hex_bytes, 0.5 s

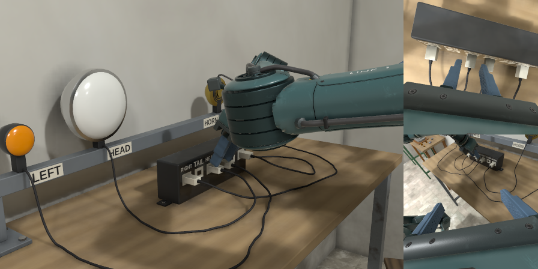R 464 117 945, -84 50 -22, -26 -2 96, 110. L 40 282 878, -39 87 29, 61 1 79, 35. Camera 361, 0 26 97, 100 1 0

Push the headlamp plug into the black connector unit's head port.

8007FF7FF8008008000007AF80A3A280980380869E
